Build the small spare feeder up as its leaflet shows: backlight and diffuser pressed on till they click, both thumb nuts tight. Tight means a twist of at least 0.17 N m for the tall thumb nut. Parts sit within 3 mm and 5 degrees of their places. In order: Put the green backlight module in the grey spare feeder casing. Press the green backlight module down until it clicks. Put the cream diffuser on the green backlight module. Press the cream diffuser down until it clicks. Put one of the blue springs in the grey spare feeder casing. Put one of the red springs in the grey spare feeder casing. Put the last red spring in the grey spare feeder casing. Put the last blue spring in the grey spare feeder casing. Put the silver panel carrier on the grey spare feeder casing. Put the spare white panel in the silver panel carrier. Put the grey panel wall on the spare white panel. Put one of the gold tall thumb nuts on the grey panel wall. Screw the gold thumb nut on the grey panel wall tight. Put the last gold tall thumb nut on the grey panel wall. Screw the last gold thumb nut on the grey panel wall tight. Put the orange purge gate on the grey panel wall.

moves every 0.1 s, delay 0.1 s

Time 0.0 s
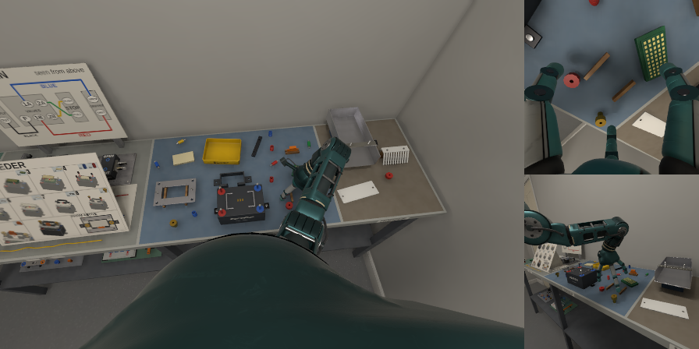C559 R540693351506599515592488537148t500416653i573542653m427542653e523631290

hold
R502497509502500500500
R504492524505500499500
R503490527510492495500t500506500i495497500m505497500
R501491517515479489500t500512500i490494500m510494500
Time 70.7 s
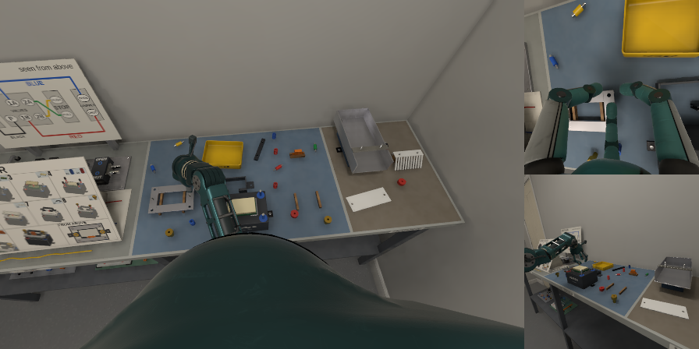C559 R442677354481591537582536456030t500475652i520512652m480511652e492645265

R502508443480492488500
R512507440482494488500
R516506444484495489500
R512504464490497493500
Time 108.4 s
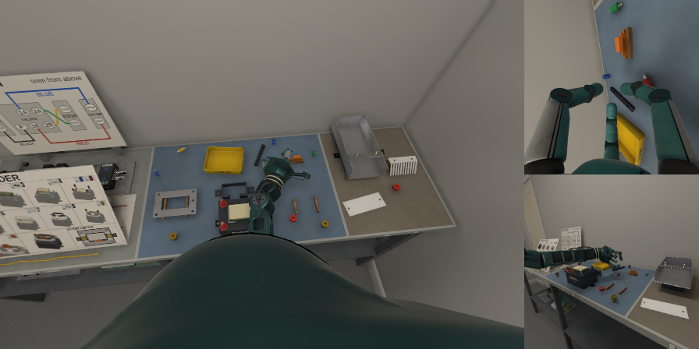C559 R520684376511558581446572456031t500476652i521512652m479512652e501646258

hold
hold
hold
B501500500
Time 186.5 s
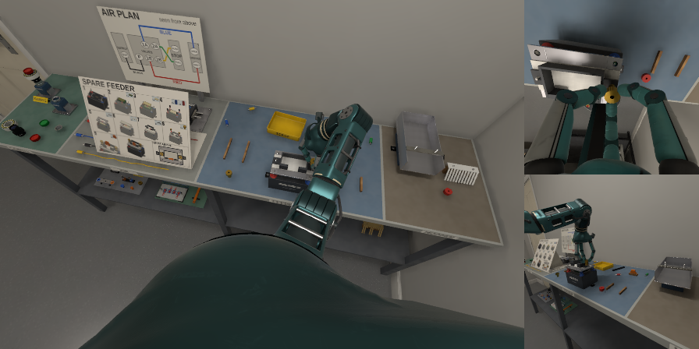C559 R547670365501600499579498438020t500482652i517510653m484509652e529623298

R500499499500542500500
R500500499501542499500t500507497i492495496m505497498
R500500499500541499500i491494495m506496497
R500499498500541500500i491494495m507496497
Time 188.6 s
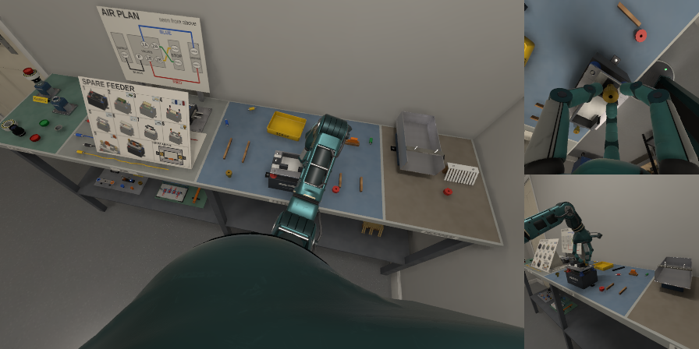C559 R547670365500600498488498401030t500475653i520512653m480511652e520632291

R500501500501450501500
R500501501501444501500
R500501501501443501500
R500500501501444501500
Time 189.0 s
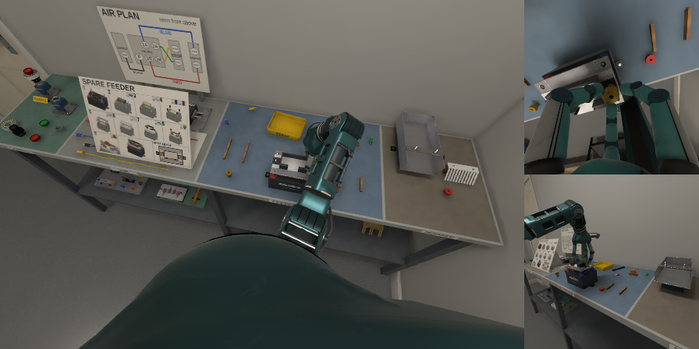C559 R547670365501600499554499416030t500476652i520512653m479512652e525629293

R500500501500444501500t500505500i495497500m504497500
R500500501500444500500
R499499501500454501500t500505500i495497500m504497500
R499499500500473501500t500505500i500500499m505497500
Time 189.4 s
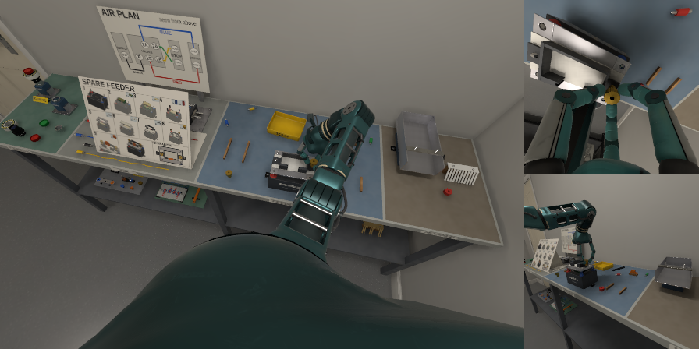C559 R547670365500600500598500480023t500481653i517510653m483510653e532618302

R500499500500501500500t500502499i495497498m504498499
R500500500500531499500t500505497i490494495m508495495
R500500499500551500500t500507496i488493494m510494494
R500500499500558500500
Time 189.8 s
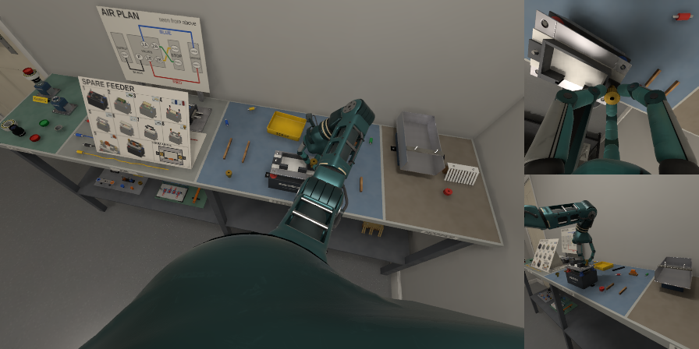C559 R547670365501600500594499466020t500482652i516509653m484509652e532617303

R500499499500558500500t500508496i488493494m511494494
R499499499500558500500t500509495i487492493m512493493
R499499499501558500500t500510495
R499499499501558499500i486492493
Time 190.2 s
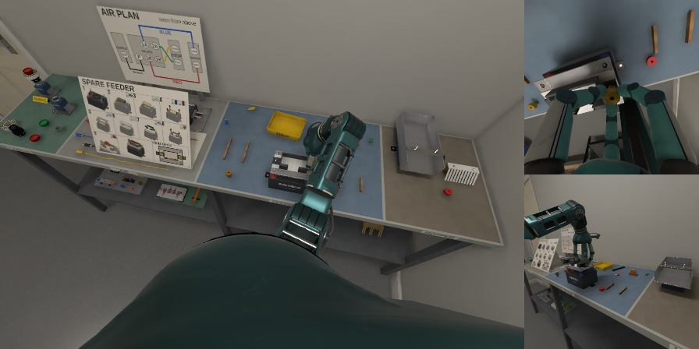C559 R547670365499600499539499408019t500483652i516509652m485509652e526628293

R499499499501547499500t500505498i493496497m506496497
R499499499500528499500t500500501i500500501m500500501
R500499499500500499500t500499500i501500500m499500500
R500500499499470499500t500499499i501501499m499501499
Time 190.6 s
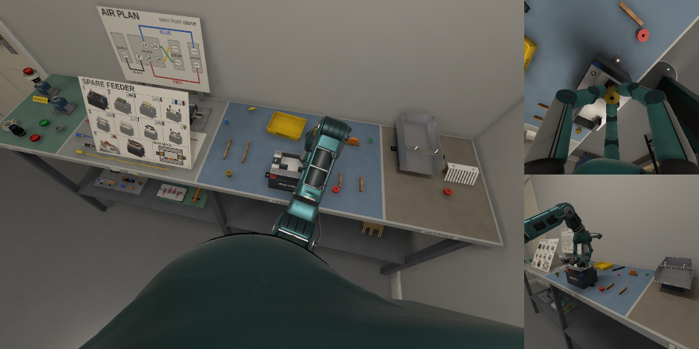C559 R546670365499600500486500401022t500481653i517510653m484509653e520632290

R500500499499450500500t500499499i502501499m498501499
R500500500500442500500t500498499m497501500
R501500500501442500500i502501500
R501500501500442501500
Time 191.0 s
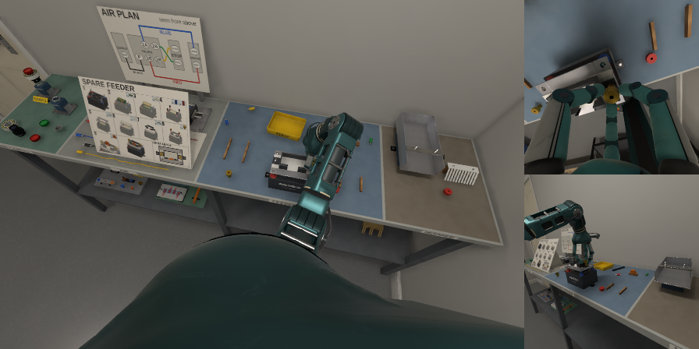C559 R546670365501600500552499415026t500478652i519511652m482511652e524629293

R500499501500442501500t500503501i496498500m503498501
R500499501500442501500t500503501
R500499500500453500500t500503501i496497500m504498500
R499499500500472500500t500501500i498499499m502499499
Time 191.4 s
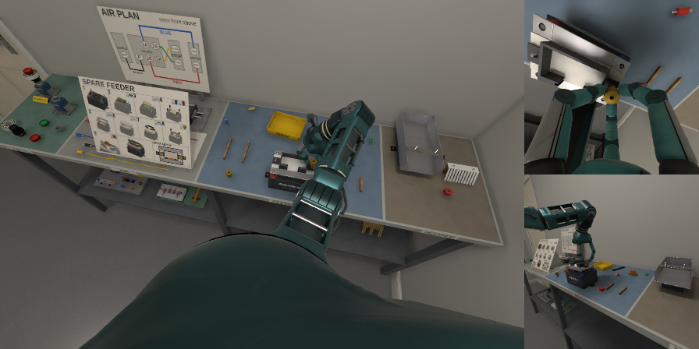C559 R546670365500600500598500480023t500480653i517510653m483510653e532618302

R500500500500501500500t500504498i493496497m506496497
R500500500500531500500t500508496i489493494m511494494
R500500500500551500500t500507497i490494495m510494495
R500499499500557500500
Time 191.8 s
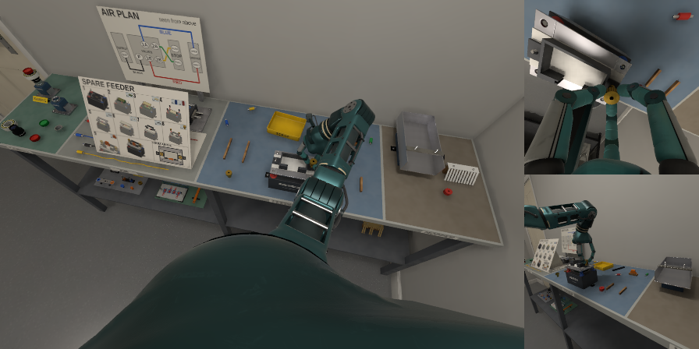C559 R547670365500600500594500466020t500482652i516509652m485509652e532617303

R500499499500558500500t500507496i489494494m511494494
R499499500500558500500t500509496i488493494m512493494
R499500500501558500500i487493493m512493493
R499499499501558499500
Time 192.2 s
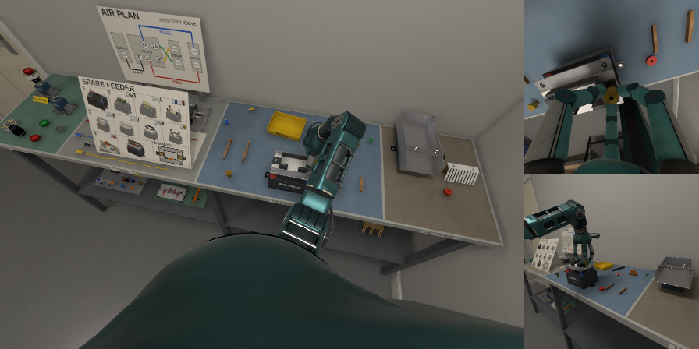C559 R547670365499600499539499408019t500482652i516509652m485509652e525628293

R499499500501547499500t500504498i493496497m506496497
R499499500500528499500t500500499i500500501m500500501
R500499500500512499500t500499500i501501500m499500500
Rt500499500m499501500
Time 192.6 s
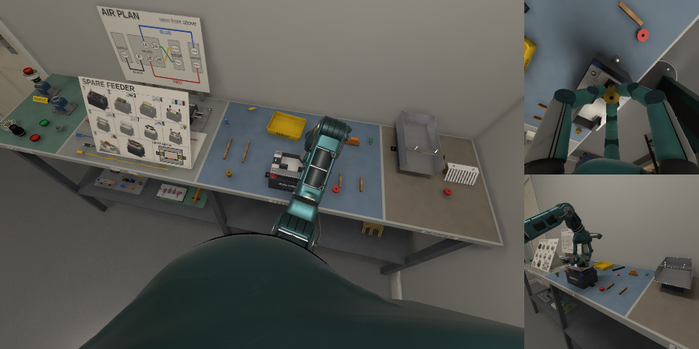C559 R547670365500600500484500401022t500480652i517510653m484509653e520632290

Rt500498500i501501499m498501499
Rt500497500i502501500
Rt500498500i502501500
Ri502501500m497501500
hold
R500500499t500499501
hold
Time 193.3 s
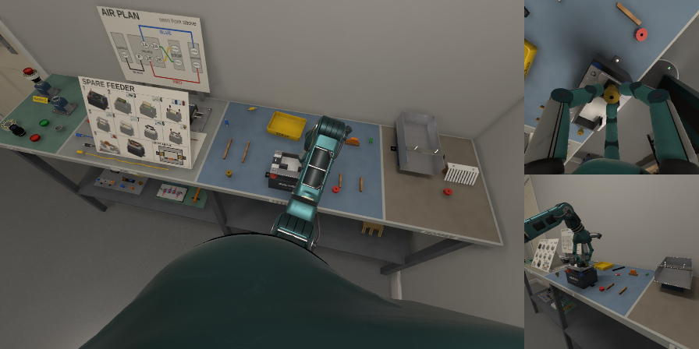C559 R547670365500600500483500401028t500478652i520511652m481511652e519633290

R499500499
hold
hold
R500501500499477500500
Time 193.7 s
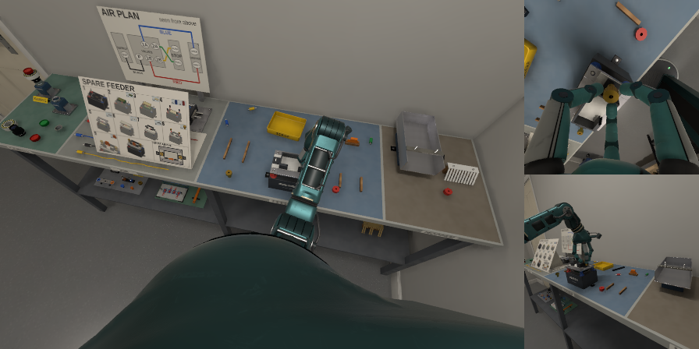C559 R546670365500600500483500401030t500476653i520512652m480512652e519633290

R500501500499454500500
R501499500500443501500
R501499500501442501500
R501500501500442501500
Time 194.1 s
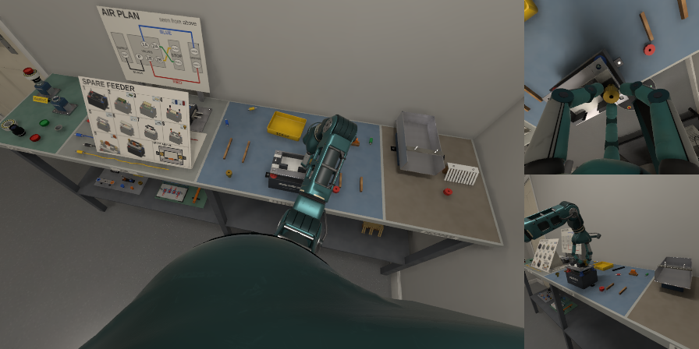C559 R546670365501600499534499406030t500477653i520512652m480512652e524630292

R500500501500442501500t500503500i498499500m502499501
R500500501500442501500t500506500i496498500m503498501
R500499500500446501500i496498500m504498500
R499499500500462500500t500505500i499500500m505497500
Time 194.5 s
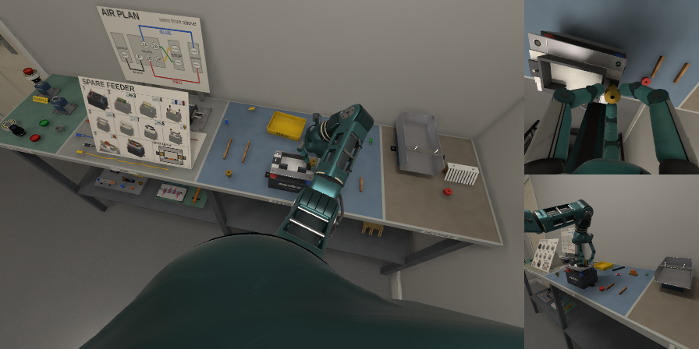C559 R546670365500600500592500462026t500480653i519511653m481511653e531620301

R499499500500485500500t500503499i497498499m503498499
R500500500500517500500t500506497i492495496m507496496
R501500500500543500500t500507496i488493494m510494494
R500500499500555500500i490494495
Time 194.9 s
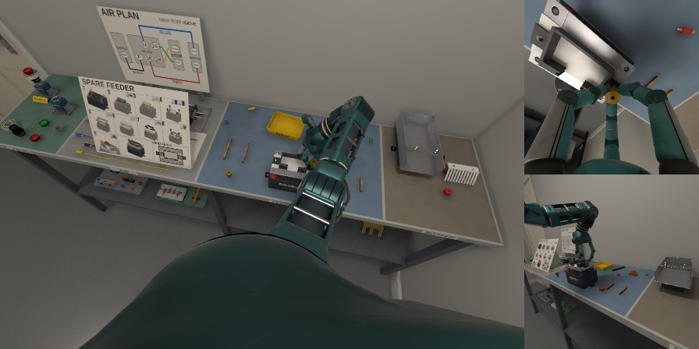C559 R546670365500600500599500484020t500483653i517510653m484509653e532615304

R500499499500558500500t500508496i489494495m510494495
R500499499500559500500t500509496i488493494m511494495
R500499499501559500500t500511495i486492493m512493494
R499499498501558499500
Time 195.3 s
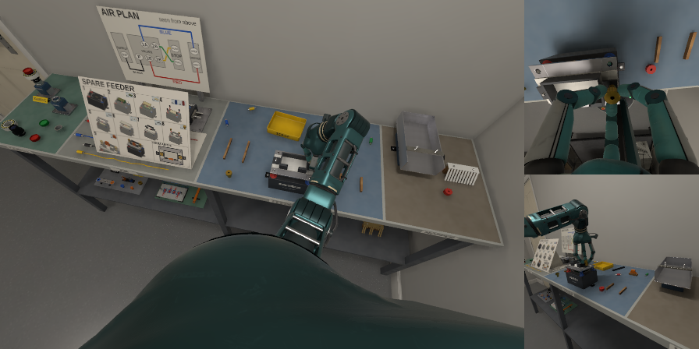C559 R546670365500600499557499418019t500483652i517510652m485509652e526627294

R499499498500555499500t500508496i490494495m509495495
R499499499500538499500t500503499i497498499m503498499
R499500499500515499500t500499500i501500500m499500500
R499500498500484499500t500499500i501501500m499501500
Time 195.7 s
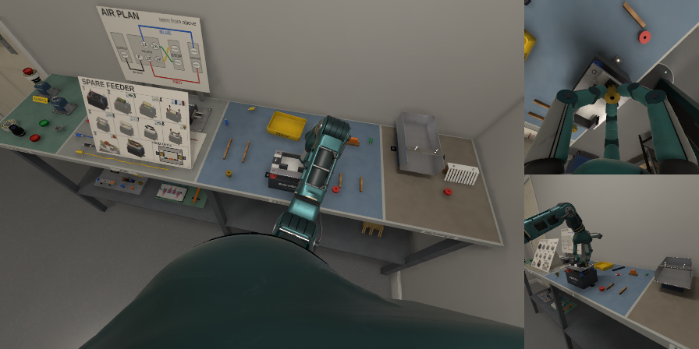C559 R546670365499600500489500401020t500482652i517510652m485509652e520632290

R500500498500458499500t500498500i501501500m498501500
R501500499500444500500i502501500m497501500
R501500500500442500500t500498499i503502500m497502500
R500499501500442501500i502501500
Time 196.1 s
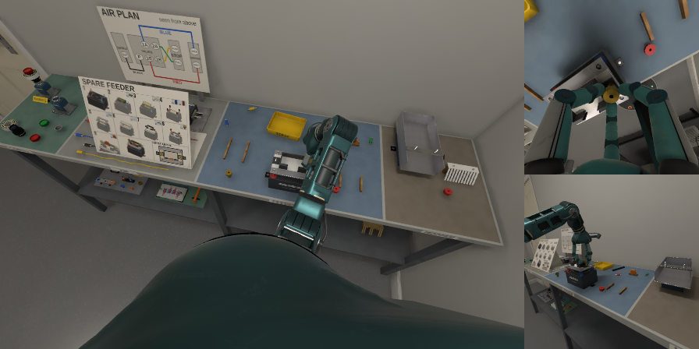C559 R546670365501600500534499406025t500479653i519511653m483510652e524630292

R500500501500442501500t500501500i497498500m502499501
R500499501500442500500t500499500m504498500
R500499500500445500500i495497500m504497500
R499499500500462501500t500501499i499499499m501499499
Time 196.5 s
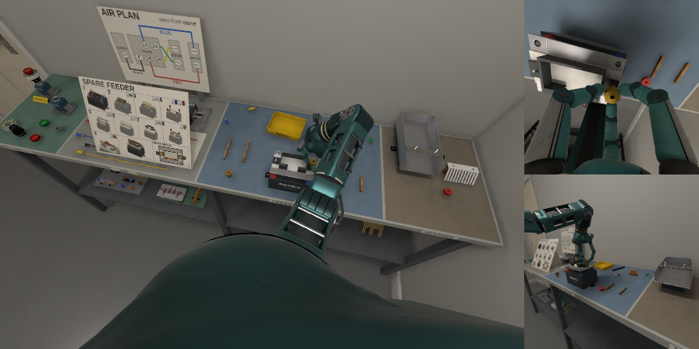C559 R546670365500600500592500461025t500478652i518511653m483510653e531620301

R499499500500485501500t500505499i494497497m505497498
R500500500500517500500t500509497i490494494m509495495
R500500500500543499500t500510496i486492493m513492493
R499499499500556500500t500507497i489493494m511494494
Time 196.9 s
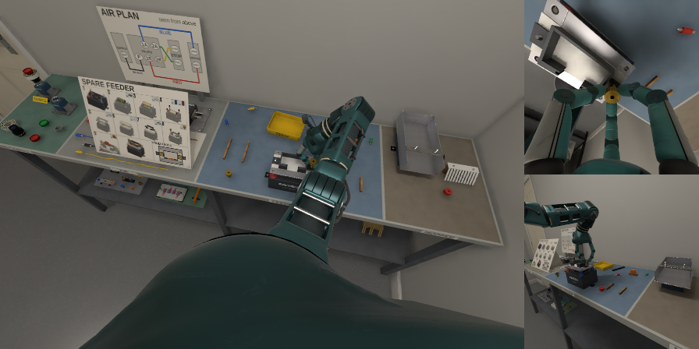C559 R546670365500600500599500485020t500481651i517510652m485509652e532615304

R499499499500558500500t500507497i488493494m511493494
R500499500500558500500t500508497i487493494m512493494
R500500500500558500500
R500500499501558499500
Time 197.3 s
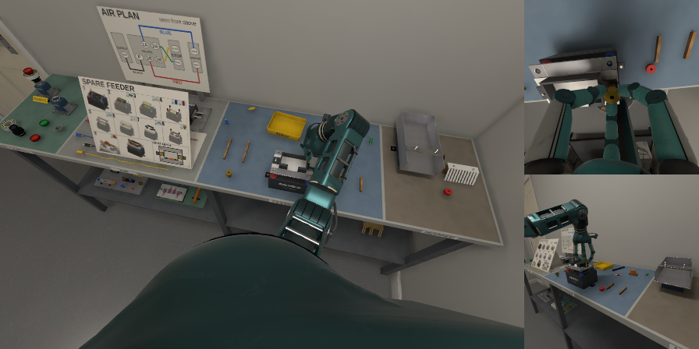C559 R546670365500600499557499418019t500482651i517510652m486508652e526627294

R499499499501555499500t500506497i490494495m509495495
R499499499501538499500t500502499i497498498m503498498
R500499499500519499500t500499500i501500500m499500500
Rt500499500m499501500
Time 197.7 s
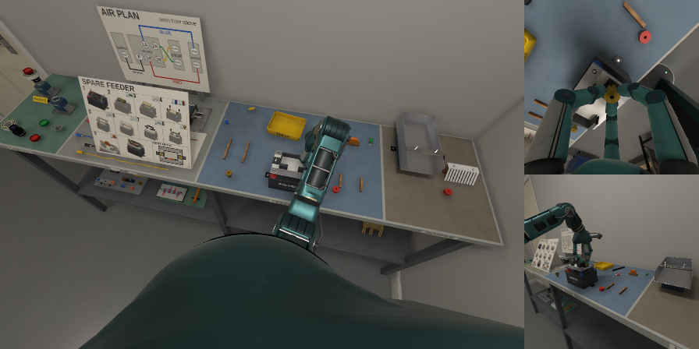C559 R546670365499600500489500401020t500481651i517510652m485508652e520633289

Rt500499500i501501500m498501500
R500500500500500500500t500498500i502501500m498501500
R500500500
R500500500500497500500
R500500499499477500500m497502500
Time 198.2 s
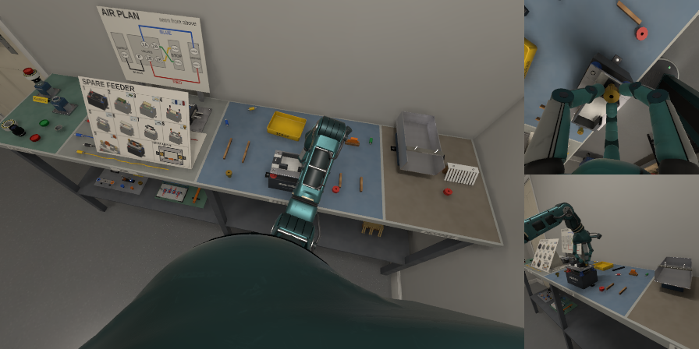C559 R546670365500600500483500401026t500478652i519511652m483510652e519633290

R500500499499456500500t500499500
R501500500500445500500i501500500
R501500501501442500500
R501500501501442501500
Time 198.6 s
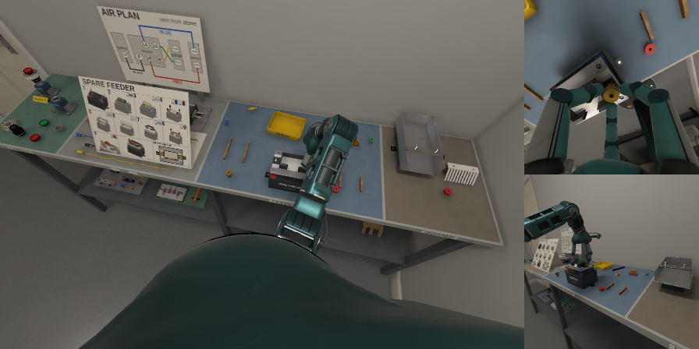C559 R546670365500600499533499406029t500477652i520511652m480511652e524630292

R500499501500442501500t500501501i498499500m502499501
R500499500500442500500t500503501i496498500m503498501
R500499500500445500500t500504500i496498500m504498500
R499500500500462501500t500505500i498499500m505497500
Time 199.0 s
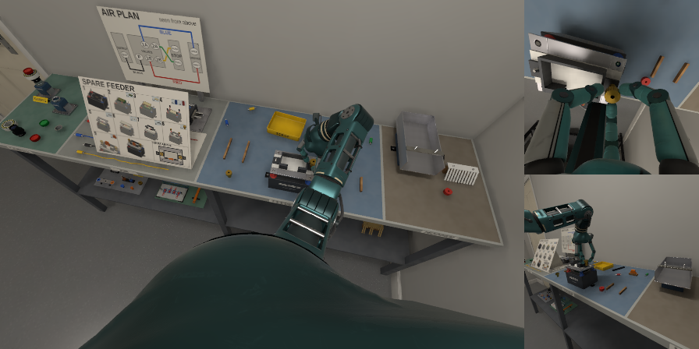C559 R546670365501600500592499461027t500478653i519511653m481511653e531620301

Rt500505500i500500499m505497500
R500500500500517500500t500501499i496498498m503499498
R500500500500543499500t500504498i491495497m506496496
R500500499500556500500t500507496i488493495m510494494
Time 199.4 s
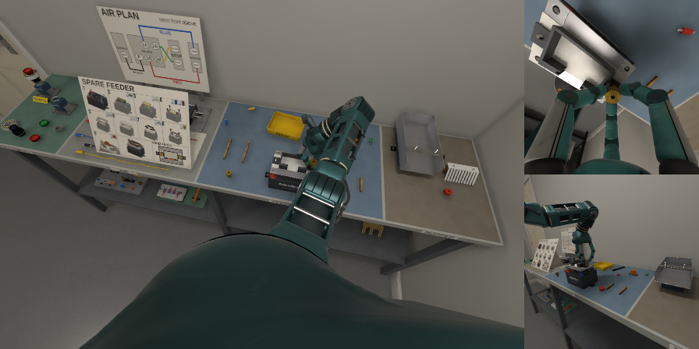C559 R546670365500600500599500485021t500482653i518511652m484509653e532615304

R500500500500558500500t500509496i488493494m511494494
R500500500500558500500t500509495i487492493m512493493
R499499499500558500500t500510495
R499499499501558500500
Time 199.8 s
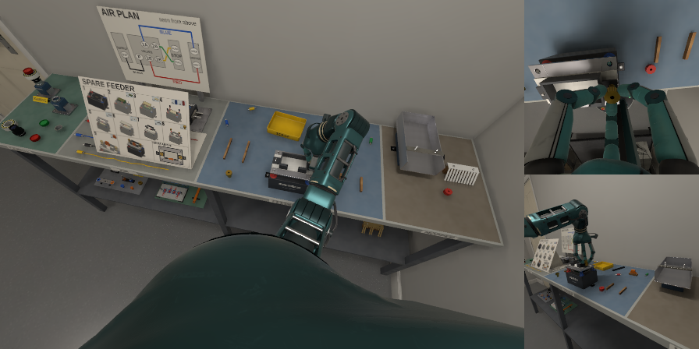C559 R546670365500600499557499418019t500482652i517510652m485508652e526627294

R499499499501555499500t500507497i490494495m509495495
R500499499501538499500t500502499i496498499m503498499
Rt500499500i501500500m499500500
R500500499499484500500t500499500i501501500m499501500
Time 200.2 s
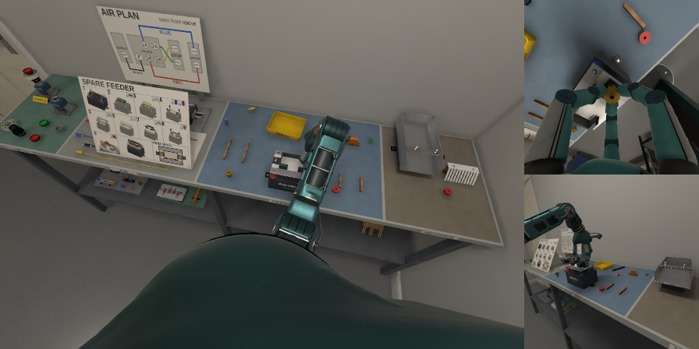C559 R546670365500600500489500401020t500482652i517510652m485509652e520633289

R500500499499458500500t500499500i501501500m499501500
R500500499500444500500t500499500i502501500m498501500
R501500500500442500500t500498500m498501500
R500500501500442500500t500498499
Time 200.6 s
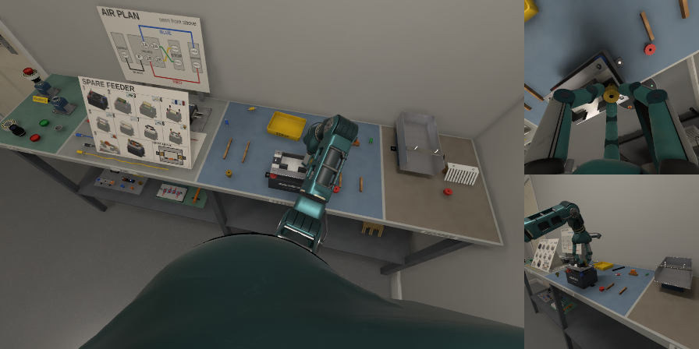C559 R546670365500600499534499406024t500479652i519511653m484509652e524630292

R500499501500442501500t500503500i497498500m502499501
R500499501500442501500i495497500m503498500
R500499501500445501500t500504501m504498500
R499499500500462501500t500502500i500500499m501500500
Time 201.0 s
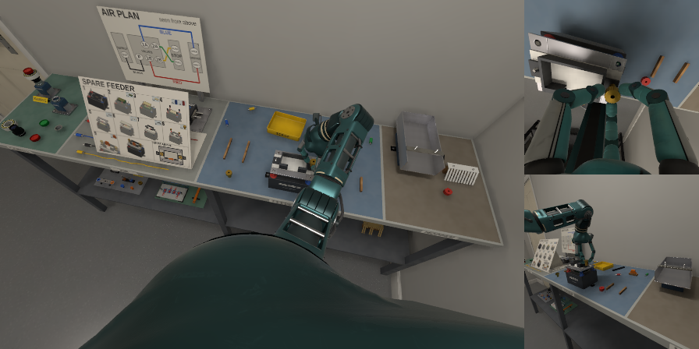C559 R547670365500600500592499461023t500480652i518511653m484509653e531620301

R499499500500485500500t500503498i493496496m506497497
R500500500500517500500t500507496i488493494m511494494
R500500500500543500500
R500499499500556500500
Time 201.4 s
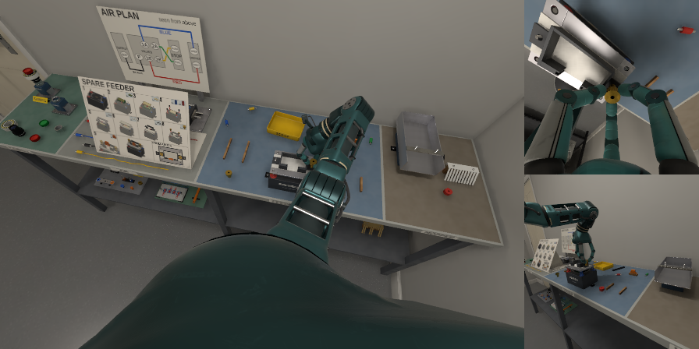C559 R546670365500600500599500484020t500482652i517510652m485509652e532615304

R500499499500558500500t500507497m511494494
R499499499501558500500t500508497i487493494m512493494
R499500499501558499500t500509496i486492493m513492493
R500499499500558499500
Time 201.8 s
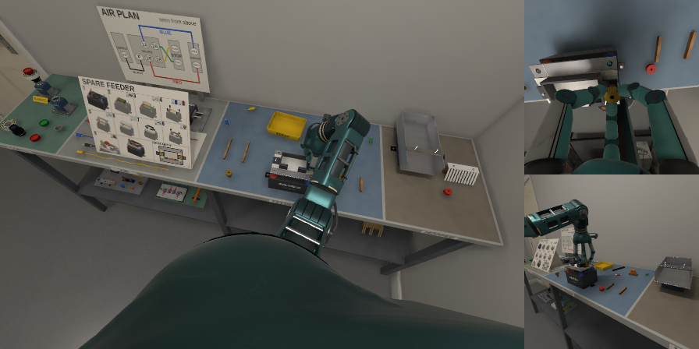C559 R546670365499600499557500418019t500482652i517510652m486508652e526627294

R500499499500555499500t500507497i489494495m510494495
R500499499501538499500t500502499i496498499m503498499
R500499499501519499500t500499500i501500500m499500500
R500500499500507499500t500499500i501501500m499501500
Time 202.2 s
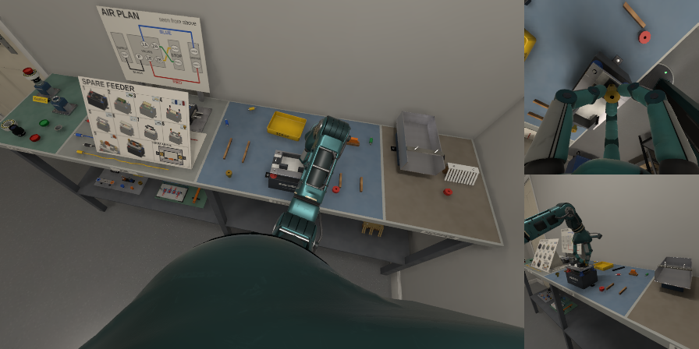C559 R546670365500600500489500401020t500482652i517510653m485508652e520632289

Rt500499500i502501500m499501500
Rt500498500m498501500
Rt500497499i502501499m498501499
hold
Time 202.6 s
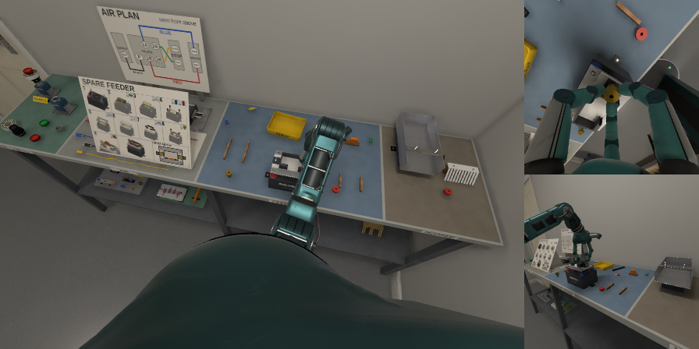C559 R546670365500600500482500402024t500479652i519511653m484509652e519633290

R500500500499485500500t500499500i501501500m497502500
R500500500499463500500
R501499500500448500500
R501500500500443501500
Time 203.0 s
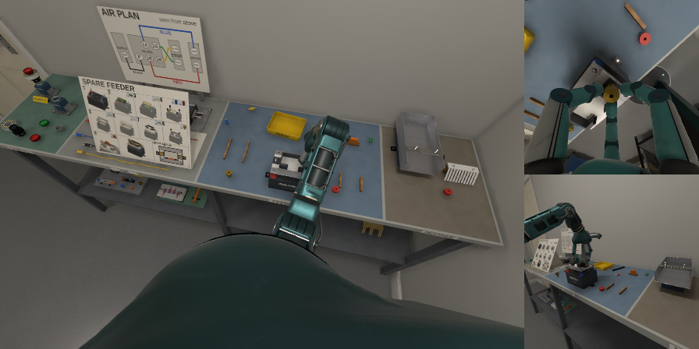C559 R546670365501600499506499400029t500477652i520512653m481511652e521632290

R500500500500442501500t500499501
R500499501500442501500i499499500
R500499501500442501500t500505500i495497500m503498500
R500500501500442501500
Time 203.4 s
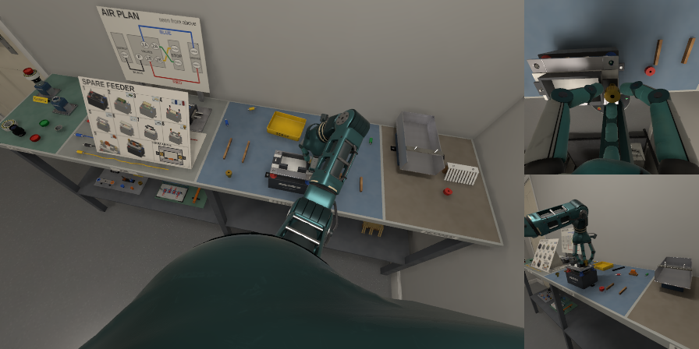C559 R546670365501600500577499436030t500476653i520512653m480511652e528624297

R500500500500454501500t500506500i495497500m504498501
R499499500500474501500t500505500i500500499m504498500
R499499500500504500500t500501500m504498500
R500500500500534499500t500503498i493496497m504498498
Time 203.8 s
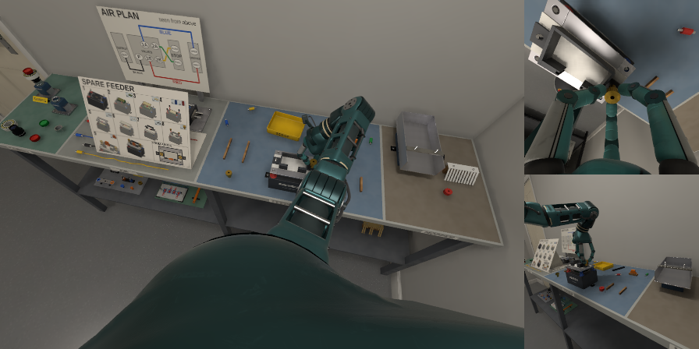C559 R546670365499600500600501494022t500482653i518510653m483510653e533613306

R500500499500552499500t500507496i487493495m509495495
R500500499500558500500t500509496i487492495m510494494
R500500499500559500500t500510496i486492494m511494494
R499500499501559500500t500511495i486492492m512493493
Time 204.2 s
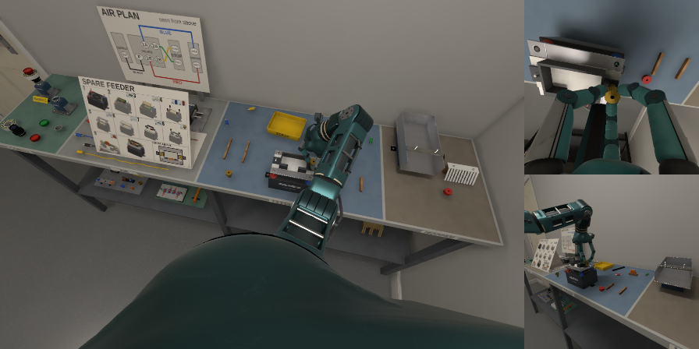C559 R546670365500600499578499438019t500482652i516509653m485509652e529623297

R499499498501558500500i485491492
R499499498500558500500i486492493
R499499499500546499500t500505498i493496497m506497497
R499500499500526499500t500501500i500500501m499500500
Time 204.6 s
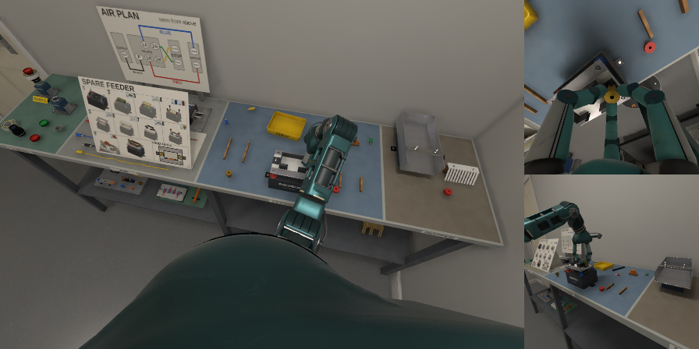C559 R546670365499600500507500400019t500482652i516509653m485509652e521631290

R499500499500496499500t500499500i501500500
R500500498500467499500t500498500i501501500m499501500
R500500498500448500500t500498499i501501499m498501500
R500500500500442500500t500498499i503502499m497502500
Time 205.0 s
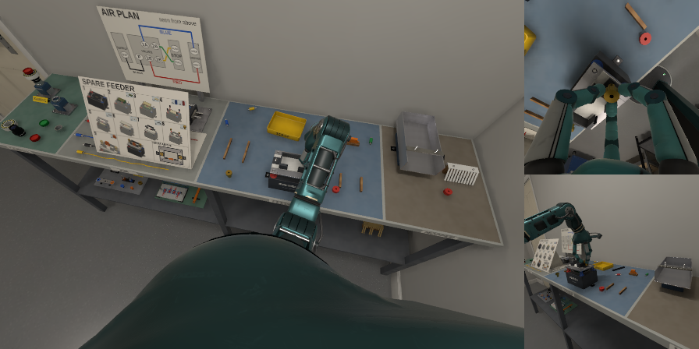C559 R546670365500600500505500400023t500479653i518510653m484509652e521632290

R501500501500442500500t500498499m497502500
R501500501500442500500t500501500i499500500m500500501
R500499501500442501500t500505500i496498500m504498500
R500499501500442501500
